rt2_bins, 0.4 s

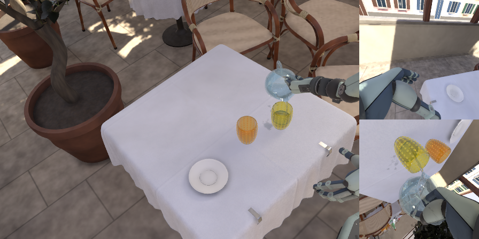R 485 -434 198, 10 -96 -25, 92 18 -33, 0, tips 11 32 104, 14 42 104, 3 43 106, -10 51 102. L 505 97 438, 46 -58 -67, -58 -77 27, 81, tips 13 10 103, 18 -89 104, 3 -89 105, -11 -90 102. Camera 695 454 1060, 19 -62 -76, -98 -10 -16

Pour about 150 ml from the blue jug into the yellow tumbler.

0 129 125 128 138 130 128 255 128 128 128 128 128 128 128 128 128 128 128 128 128 128 128 128 128 128 0 128 128 128 128 128 128 128 128 128 128 128 128
